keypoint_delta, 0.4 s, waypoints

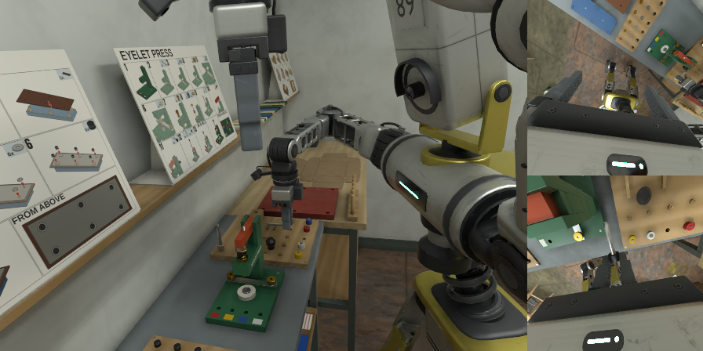R 31 447 807, 1 100 1, 27 -1 96, 16. L -21 81 383, 0 100 0, -4 0 100, 110. Base. Camera 1429, -3 35 94, 100 8 0

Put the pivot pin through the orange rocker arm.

R489475451505499513496500482 L500500500 B500500500
